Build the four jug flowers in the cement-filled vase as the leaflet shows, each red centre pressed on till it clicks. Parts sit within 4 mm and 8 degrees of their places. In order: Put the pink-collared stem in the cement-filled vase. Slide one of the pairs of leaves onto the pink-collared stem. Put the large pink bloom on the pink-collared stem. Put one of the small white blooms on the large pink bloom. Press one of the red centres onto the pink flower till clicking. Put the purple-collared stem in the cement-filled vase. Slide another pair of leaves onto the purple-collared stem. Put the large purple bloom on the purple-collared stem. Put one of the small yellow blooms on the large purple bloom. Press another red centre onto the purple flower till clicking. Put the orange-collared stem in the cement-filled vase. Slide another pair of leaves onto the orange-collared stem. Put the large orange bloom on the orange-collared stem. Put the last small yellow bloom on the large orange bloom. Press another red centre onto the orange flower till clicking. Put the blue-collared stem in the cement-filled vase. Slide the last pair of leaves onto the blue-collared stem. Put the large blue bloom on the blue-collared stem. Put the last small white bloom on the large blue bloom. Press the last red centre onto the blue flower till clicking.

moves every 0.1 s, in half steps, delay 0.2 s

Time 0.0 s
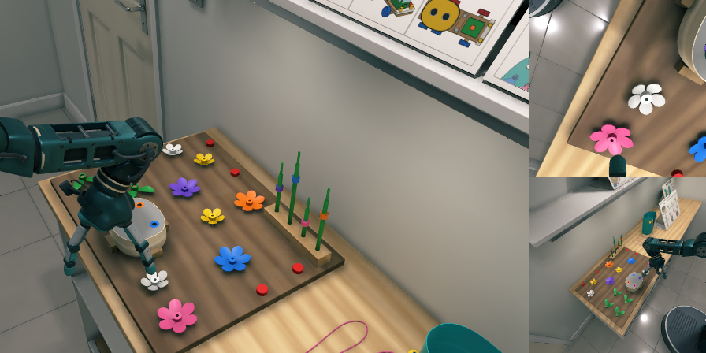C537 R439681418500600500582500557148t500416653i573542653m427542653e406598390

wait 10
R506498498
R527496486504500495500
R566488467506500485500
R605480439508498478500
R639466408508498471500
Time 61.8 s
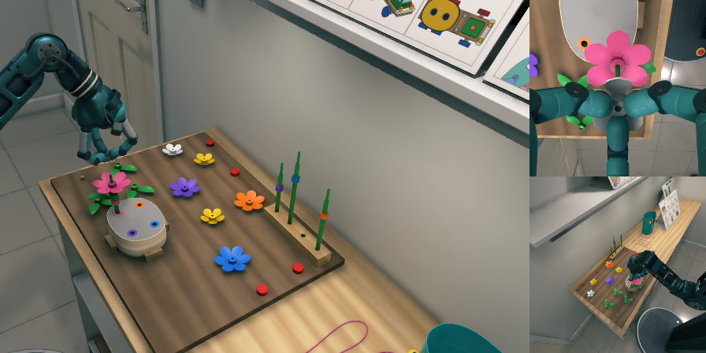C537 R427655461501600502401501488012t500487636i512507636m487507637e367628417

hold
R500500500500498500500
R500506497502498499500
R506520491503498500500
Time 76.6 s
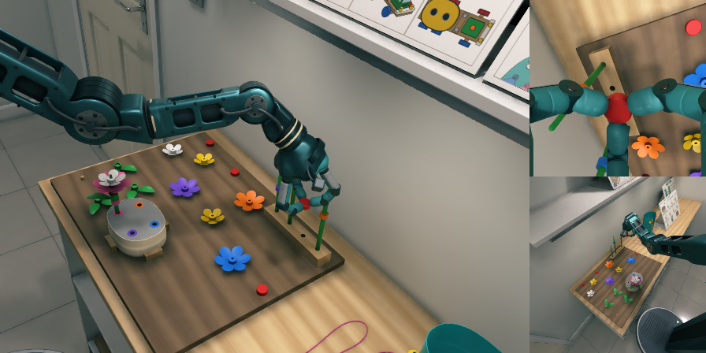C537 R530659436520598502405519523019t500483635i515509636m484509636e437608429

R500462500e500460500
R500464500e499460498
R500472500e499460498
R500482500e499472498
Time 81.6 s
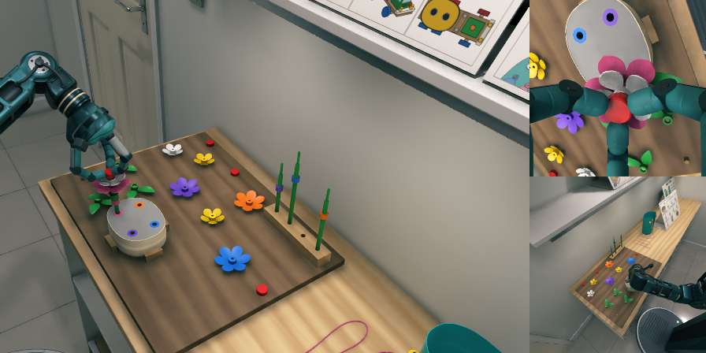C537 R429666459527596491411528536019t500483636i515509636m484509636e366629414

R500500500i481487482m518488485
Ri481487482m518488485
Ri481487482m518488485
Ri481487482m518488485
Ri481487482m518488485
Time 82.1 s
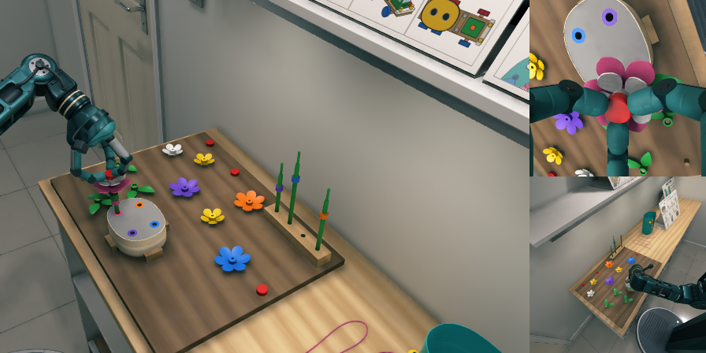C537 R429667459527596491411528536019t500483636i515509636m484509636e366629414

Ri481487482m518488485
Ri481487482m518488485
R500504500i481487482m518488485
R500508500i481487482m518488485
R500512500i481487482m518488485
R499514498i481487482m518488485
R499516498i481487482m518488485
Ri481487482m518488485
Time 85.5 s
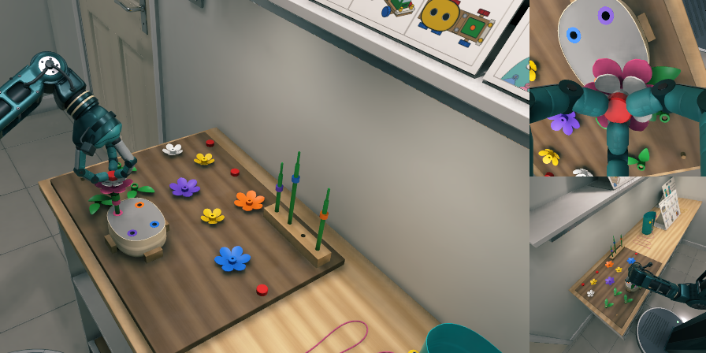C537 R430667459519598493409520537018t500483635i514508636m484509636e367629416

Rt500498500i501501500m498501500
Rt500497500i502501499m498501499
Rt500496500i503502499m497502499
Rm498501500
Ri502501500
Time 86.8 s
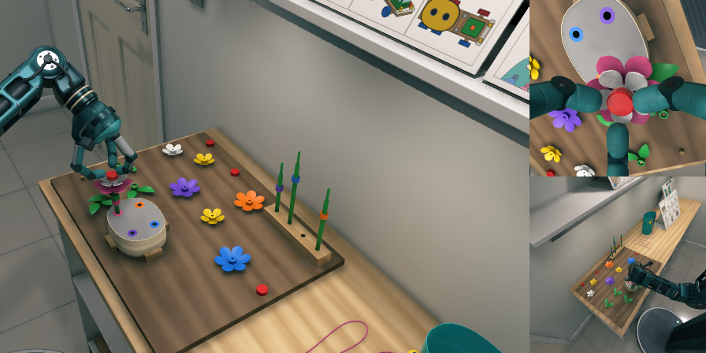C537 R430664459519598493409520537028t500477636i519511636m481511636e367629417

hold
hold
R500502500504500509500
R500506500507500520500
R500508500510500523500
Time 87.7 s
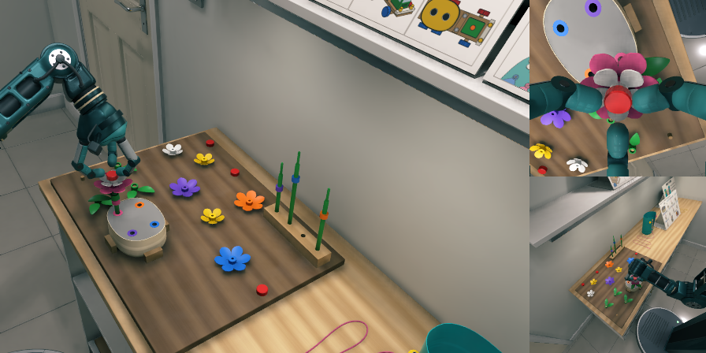C537 R430665459503600500407503537028t500477636i519511636m481511636e370629419

hold
hold
Rt500503500i498499500m502499500
Rt500505500i496498500m504498500
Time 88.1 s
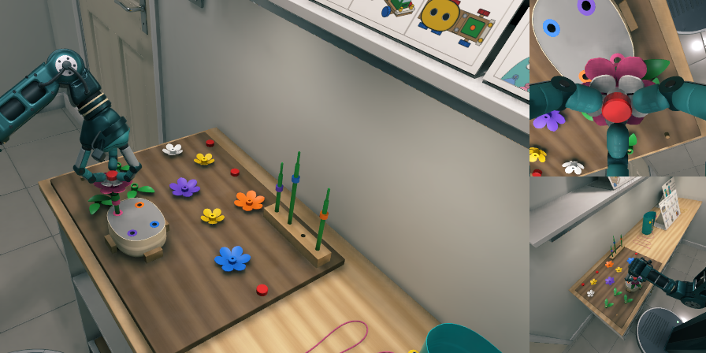C537 R430667459501600501407501537028t500477636i519511636m481511636e370629419

Rt500505500
Rt500504500i496498500m504498500
Rt500501498i497498498m503498498
Rt500507495i489494492m511494492
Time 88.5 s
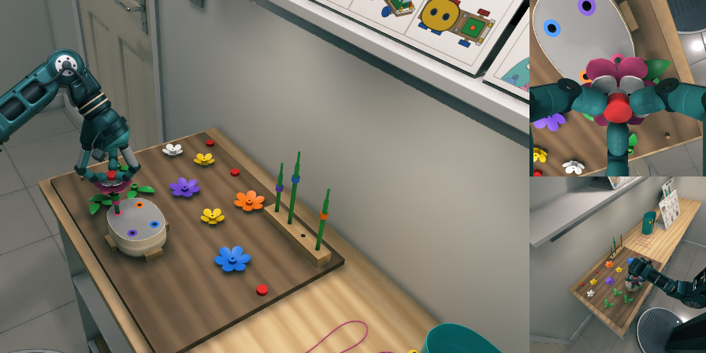C537 R430667459501600501407501537021t500482637i516509637m484509637e369629419

Rt500513490i482490485m518490485
Rt500514490i481489484m519489484
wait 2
R502496499500504503500
R504494499501508504500
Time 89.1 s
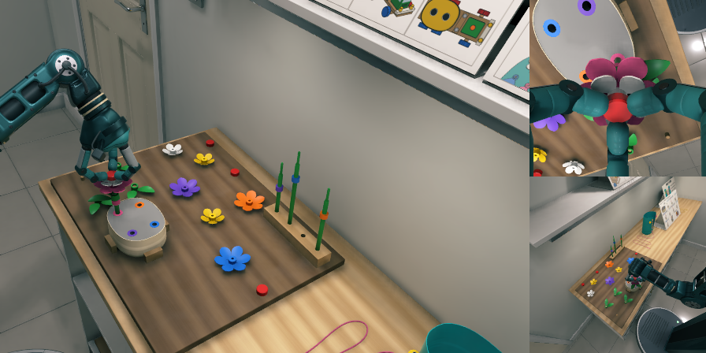C537 R430667459501600501407501537018t500483635i515509635m485509636e369629419

R507496500501512504500
R506498498501516504500
R503500498501516504500
R504502499501512504500
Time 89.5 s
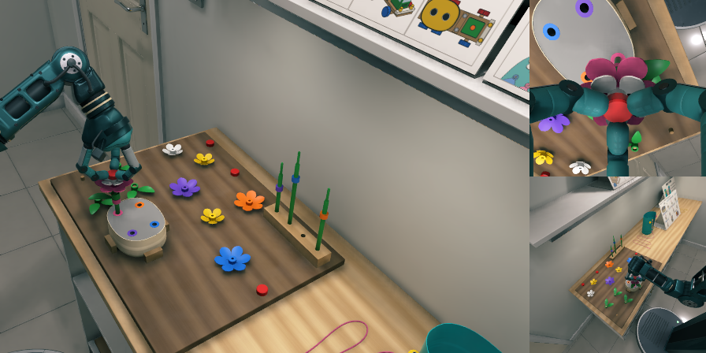C537 R431667459498600501410498544018t500483635i515509636m485509636e371629421

R502504499500506503500
R500506500
R496504501
R492502503
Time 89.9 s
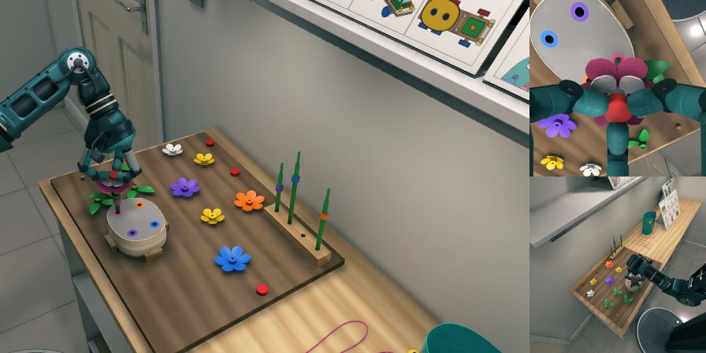C537 R431667459496600502414496550018t500483635i515509636m485509635e373628423

hold
R497502500
hold
hold
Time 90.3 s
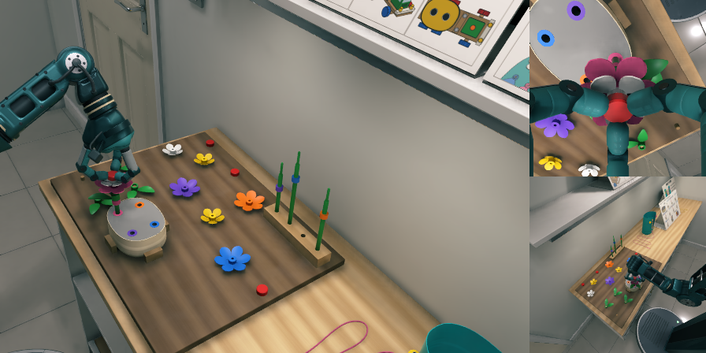C537 R430667459496600502414496550018t500483635i515509636m485509635e373628422

Rt500510494i485492489m515491489
Rt500503498i495497497m506497497
Rt500499500i501500500m500500501
Rt500498500m499501500
Rt500498500i502501500m498501500
Rt500498500i502501500m498501500
Rt500497500i502501500m498501500
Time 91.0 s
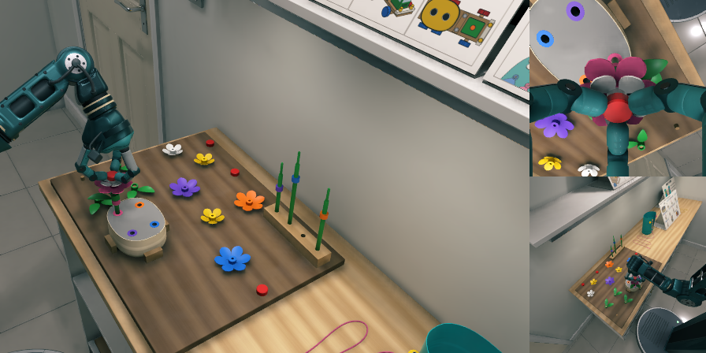C537 R430668459496600502414496550022t500481635i516509636m483510636e373628422

Rt500498500i502501500
hold
Rt500499501m499501500
R500498500
R500488500
R500480500
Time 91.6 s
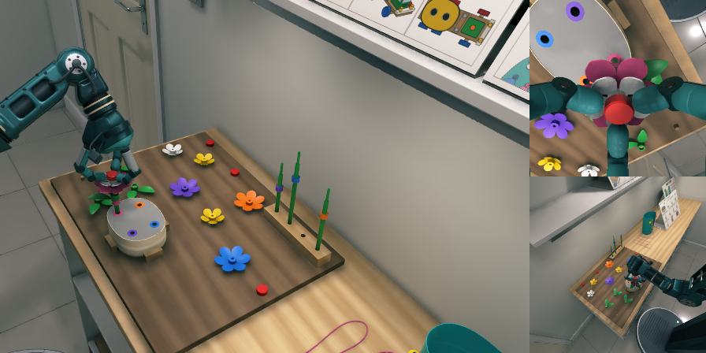C537 R430668459496600502414496550027t500478636i519511636m481511636e372628422

R500478500
R500482500i501500500
R500488500
hold
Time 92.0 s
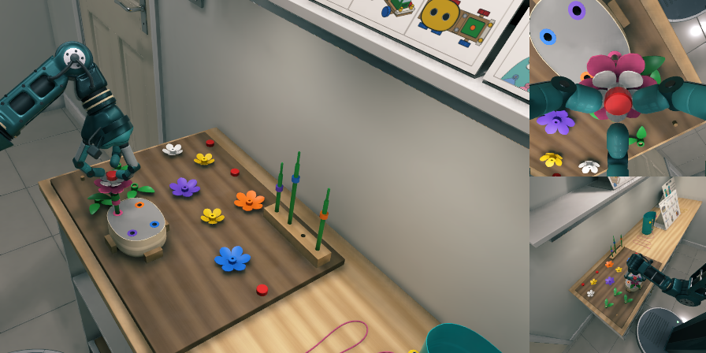C537 R430665459496600502414496550028t500477636i519511636m481511636e373628423

hold
hold
R518494504t500504500i496498500m504498500
R539488508t500504498i495497497m505497497
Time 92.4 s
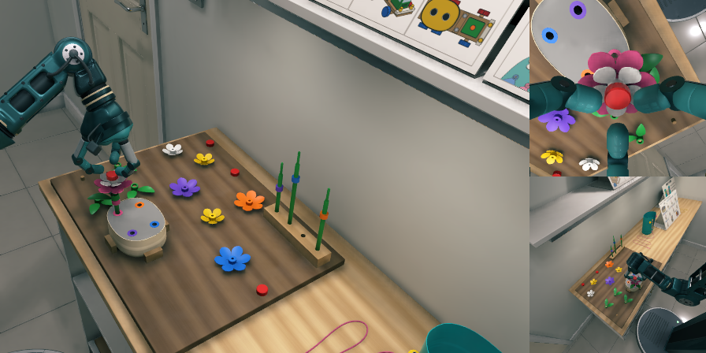C537 R430663459496600502414496550029t500477636i520511636m481511636e374628423

R562482513500494497500t500502500i499499500m501499500
R580476517501490494500t500501499i498499499m502499499
R590470517504484492500t500505497i493496496m507496496
R593470517504478489500t500499501i500500501m500500501
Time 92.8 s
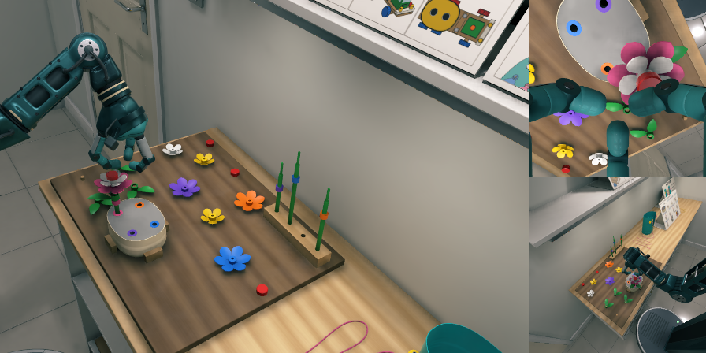C537 R440660461497600502412497548022t500481636i516509635m484509635e379628427

R593470517503476488500t500503499i496498498m504498498
R593468517502476486500t500499502i503502503m497502503
R594468519502476486500
R594470519502476486500
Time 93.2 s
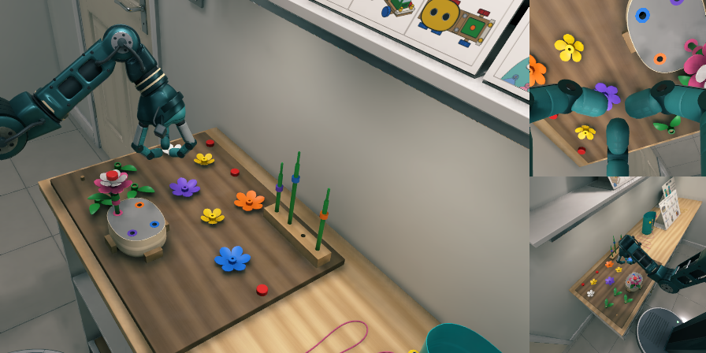C537 R458654464502600504407501536016t500482635i514508634m487508634e391624434

R594470519500476487500t500499501
R594470519499476486500
R594470519501476484500
R593470517502476486500
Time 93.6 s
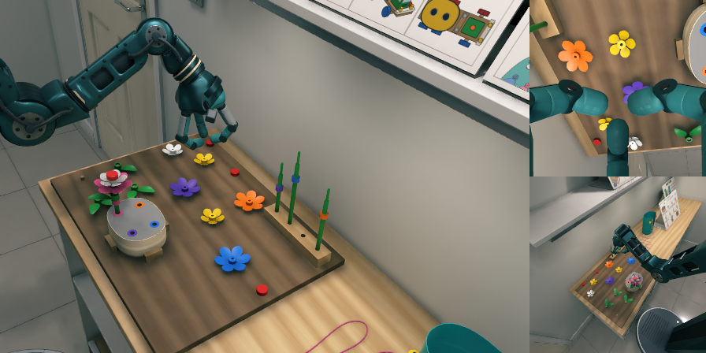C537 R481647469512599506402511516019t500482636i516509636m485509636e403619438

R593468517499476486500
R592470518498478487500
R587472519500484490500
R582474516501490492500
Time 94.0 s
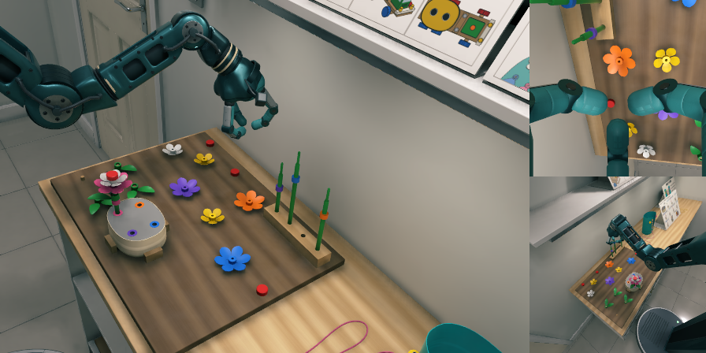C537 R502640473520598508402520498019t500482636i516509636m485509636e415611441

R561480511501494494500
R539488508
R518494504
R504498502
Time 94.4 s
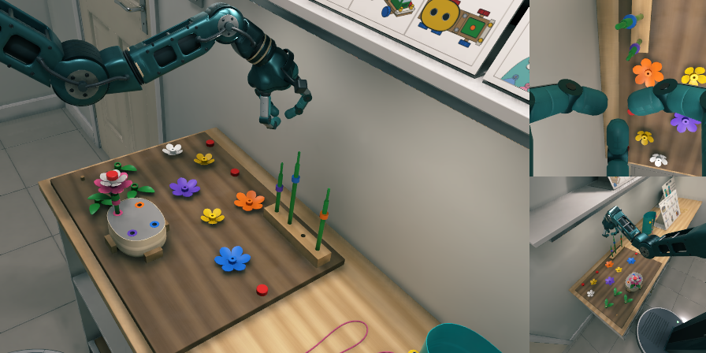C537 R518635476523597509403524491019t500482636i516509636m485509636e427600443

hold
hold
hold
R500510500e500510500
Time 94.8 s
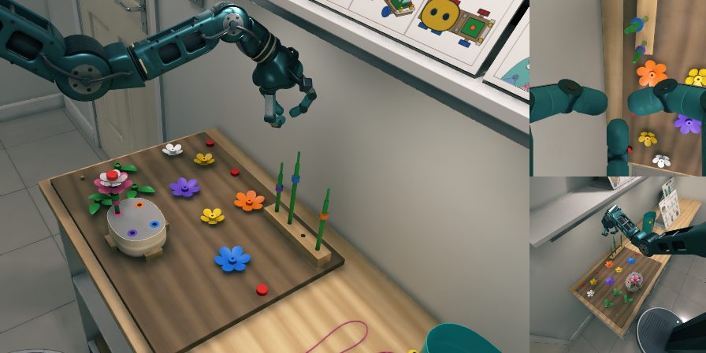C537 R519635476524597509403524491019t500482636i516509636m485509636e429598444

R500526500e500526500
R500542500e500540500
R500544500e500544500
R500538500e500542500
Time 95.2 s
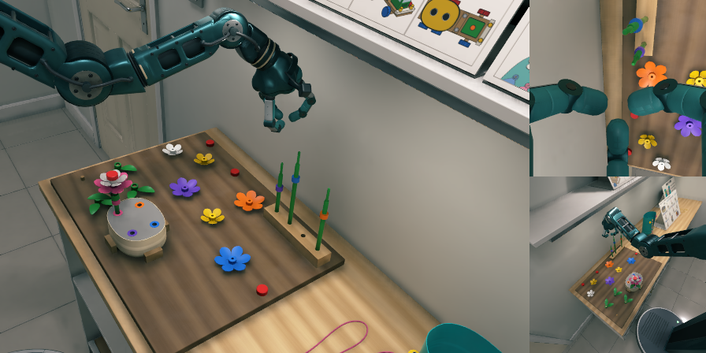C537 R519638476524597509403525491019t500482636i516509636m485509636e429601444

R500524500e500528500
hold
hold
hold
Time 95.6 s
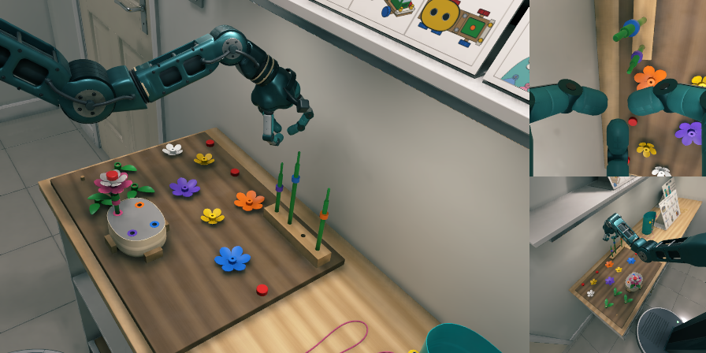C537 R519646476524597509403524491019t500482636i516509636m485509636e429609444

hold
hold
R504522502
R508544504
R505562504
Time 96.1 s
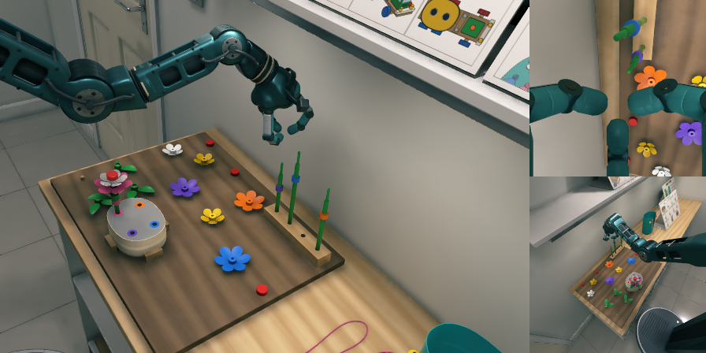C537 R519646476524597509403525491019t500482636i516509636m485509636e429609444

R502568503
R500574500
R500574500
R500570500
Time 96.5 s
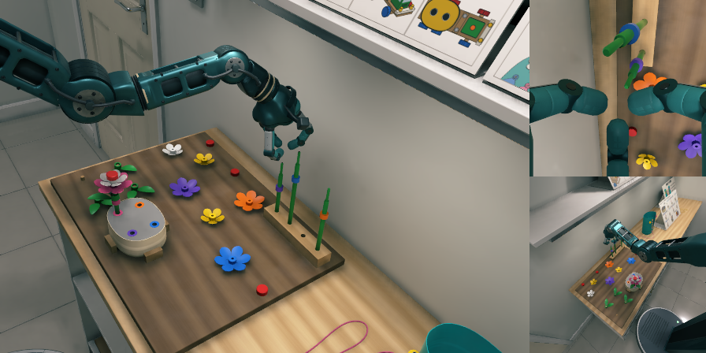C537 R520658477523597509403524491019t500482636i516509636m485509636e429609444

R500564500
R500550500
R500534500
R500516500
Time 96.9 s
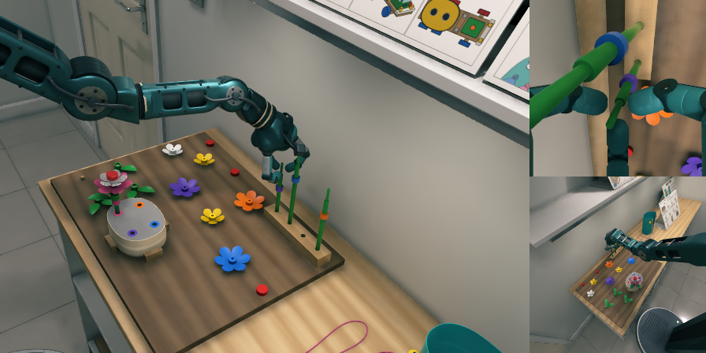C537 R520673477523597509403524491019t500482636i516509636m485509636e430607445

hold
hold
hold
Rt500505500i496498500m504498500
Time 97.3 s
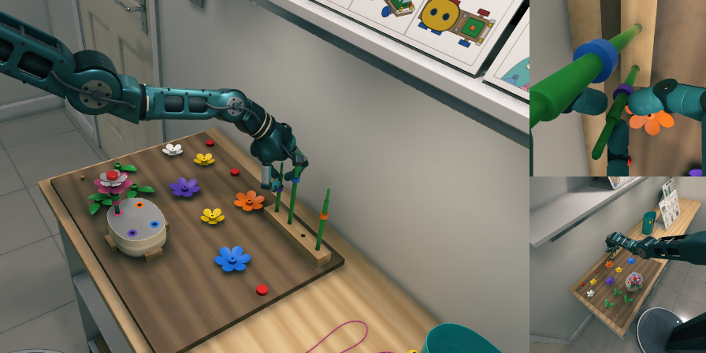C537 R520677477524597509403525491019t500482636i516509636m485509636e432605445

hold
Rt500505500i496498500m504498500
Rt500504500i496498500m504498500
Rt500504500i496498500m504498500
Rt500502500i498499500m502499500
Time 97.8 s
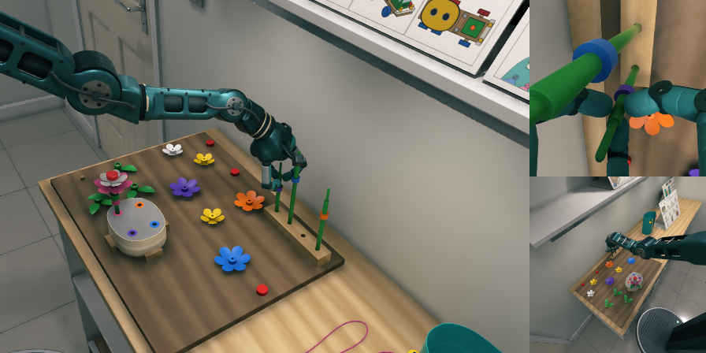C537 R520677477524597509403525491011t500487636i512507636m488507636e432605445

Rt500502497i496498496m504498496
Rt500506494i491495492m509495492
Rt500509492i488493489m512493489
Rt500508494m512493491
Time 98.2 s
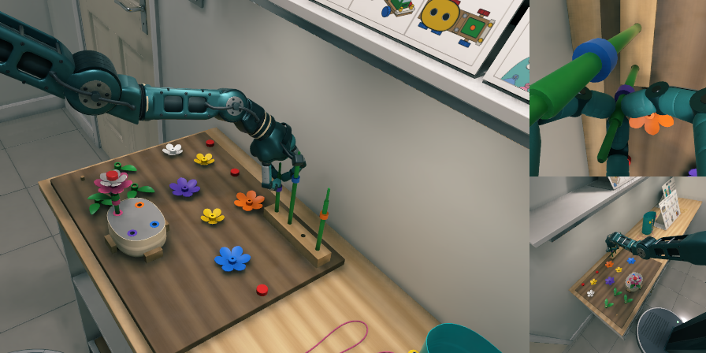C537 R520677477524597509403525491007t500489636i511506636m490506636e431605445

R500490500498500501500i488493491
R503472500496500508500t500507495
R503458500494500512500
R503456500494500515500
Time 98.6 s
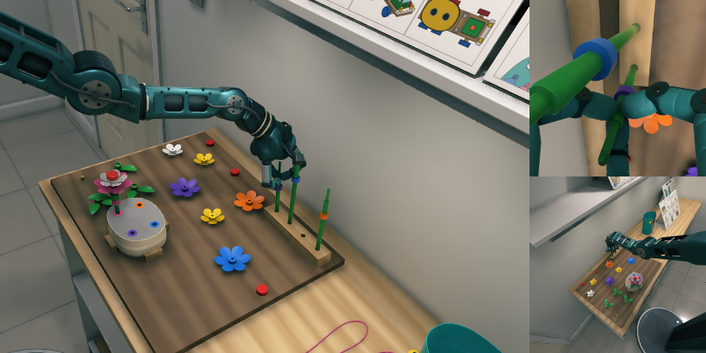C537 R520676476522597508403523491006t500490635i511506636m490506636e431605445

R500468500494498515500
R501482502
R500496500500500503500
hold
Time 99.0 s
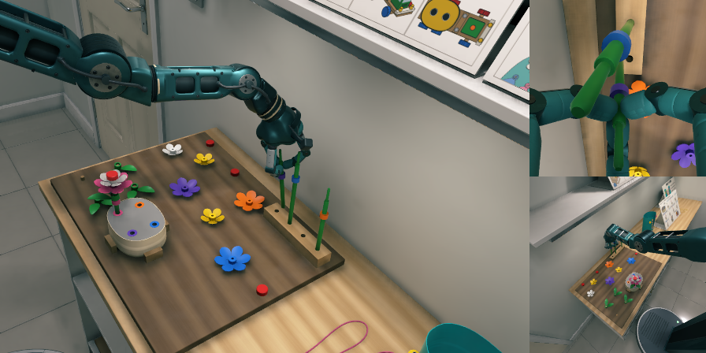C537 R520668477513599504401513490005t500490635i510506636m490506636e436598447

hold
R497496500
R498484501e497486500
R500468500e500464500
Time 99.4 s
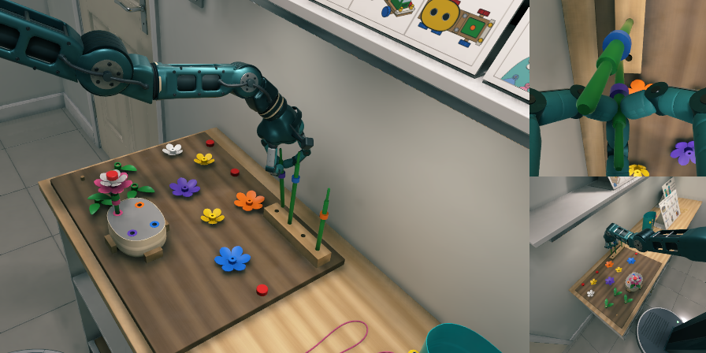C537 R520668477512599504401512490005t500490635i510506636m490506636e437597447

R502454499e500456500
R499458498t500506497i488493490m512494491e499460498
R500466500e501460502
R500482500e501474502
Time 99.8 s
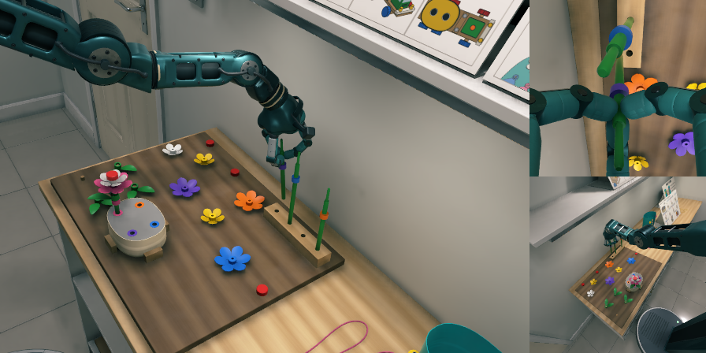C537 R520662477512599504401512490005t500490635i510506636m490506636e436592447

hold
hold
hold
hold
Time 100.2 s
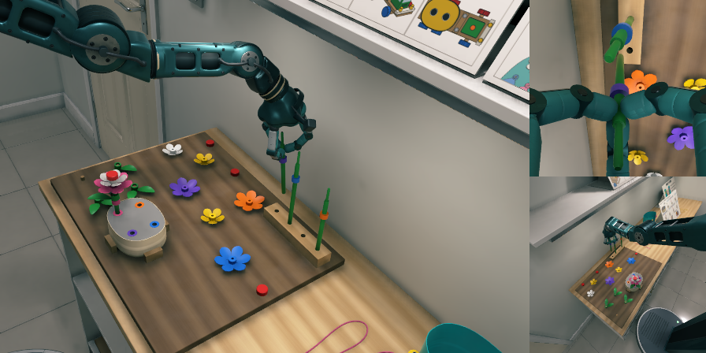C537 R520657476512599504401513490005t500490635i510506636m490506636e437586447

R480498493500502500500
R457500483500504500500
R432502473501512502500
R416500465502520503500t500505497m512494490
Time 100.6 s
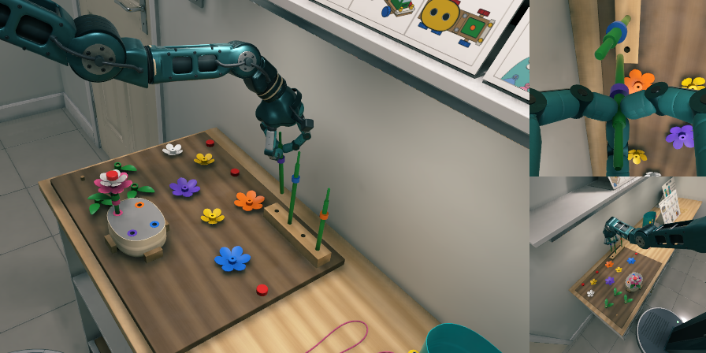C537 R517657475512599504401512491005t500490635i510506636m490506636e434590446

R411502462501526504500
R410502460500532507500
R411502462500536507500
R411502465500536507500
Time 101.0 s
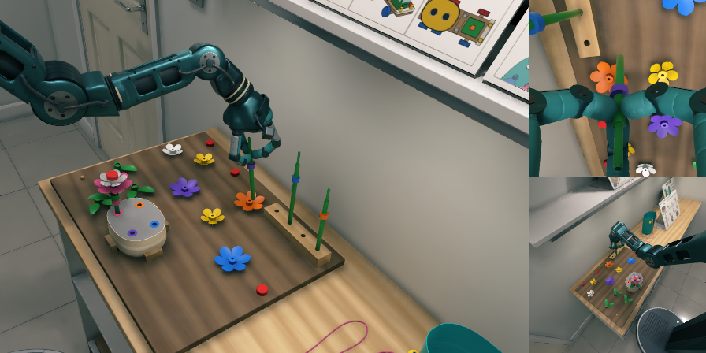C537 R500657468511599504401511507005t500490635i510506636m490506636e418609441

R409502463500536507500
R409502463500536507500i487494489m512494490
R411502462500536507500i487494489m512494490
R411502462500536507500t500505498i487494489m512494490
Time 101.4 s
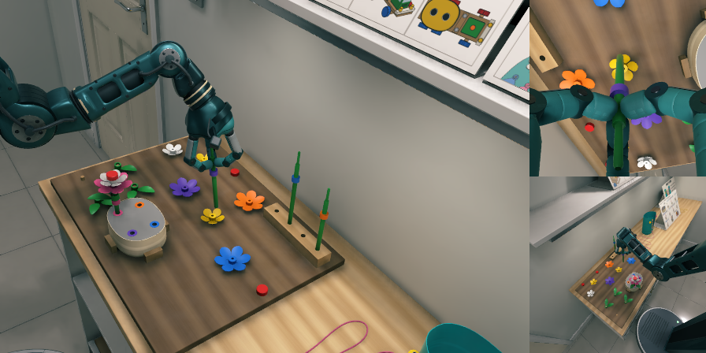C537 R481658460508600503406507533005t500490635i510506636m490506636e404619436

R411502462499536508500i487494489m512495490
R409502463498536507500i487494489m512495490
R408502462499532506500i487494489m513495490
R408502462499526506500i487494489m513495490
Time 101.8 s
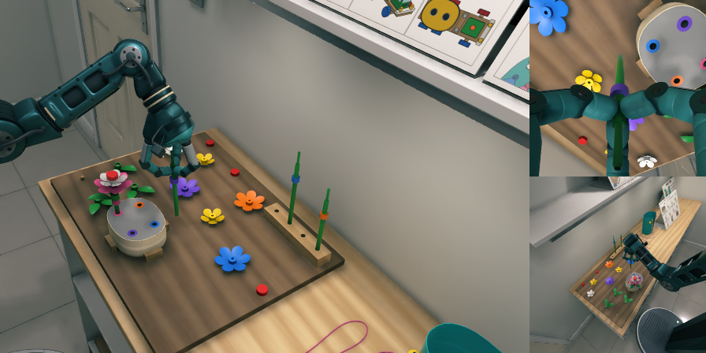C537 R461658452504600502417503556005t500490635i510506636m490506636e392624431

R426502468498516504500i487494489m513495490
R448502477i487494489m513495490
R472502489500502503500i487494489m513495490
Ri487494489m513495490
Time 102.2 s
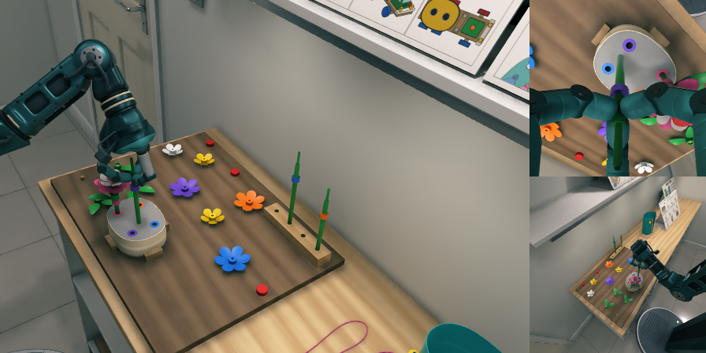C537 R445658445503600501427502568005t500490635i510506636m490506636e380628425

R500500500i487494489m513495490
R502500499i487494489m513495490
Ri487494489m513495490
R500508500499500498500i487494489m513495490
